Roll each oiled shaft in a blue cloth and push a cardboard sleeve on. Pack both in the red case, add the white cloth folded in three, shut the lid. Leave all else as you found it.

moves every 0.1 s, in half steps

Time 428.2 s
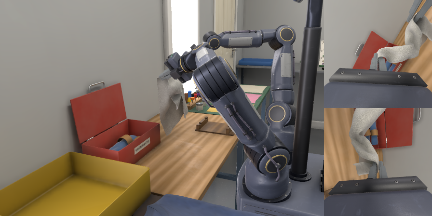C516 R509569585435575508431437536007e625525590 L492557552433543561563576515002e529538439

hold
hold
hold
hold
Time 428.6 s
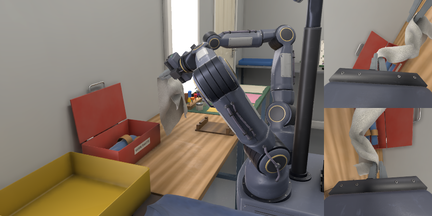C516 R509569585435575508431437536007e625525590 L492557552433543561563576515002e529538439

hold
hold
hold
hold
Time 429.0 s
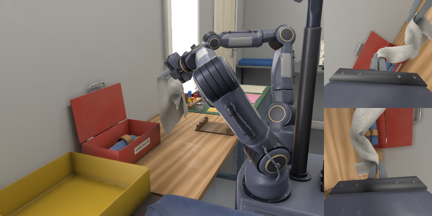C516 R509569585435575508431437536007e625525590 L492557552433543561563576515002e529538439

hold
hold
hold
hold
R502498499500500500533
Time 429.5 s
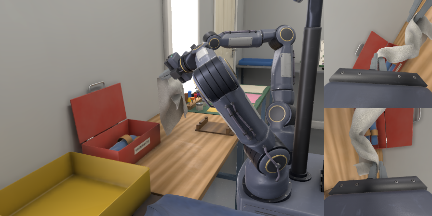C516 R509569585435575508431437536007e625525590 L492557552433543561563576515002e529538439

hold
hold
hold
hold
